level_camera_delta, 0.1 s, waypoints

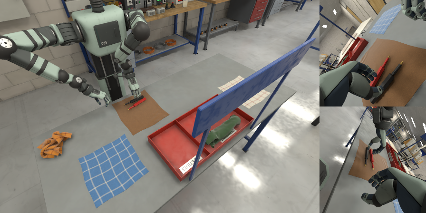R -352 694 703, -1 100 0, 100 1 6, 29, tips 13 19 104, 18 60 106, 3 60 105, -10 60 102. L -177 717 796, -1 100 0, -52 -1 86, 26, tips 13 -20 105, 18 -58 105, 4 -59 105, -10 -59 102. Base. Camera 770, -1 72 69, 100 1 0

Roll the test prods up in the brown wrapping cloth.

R502500502500498500501t500500500i500500500m500502500r500500500 L500500502500504500499t500500500i499500501m500499500r500499500 B500500500
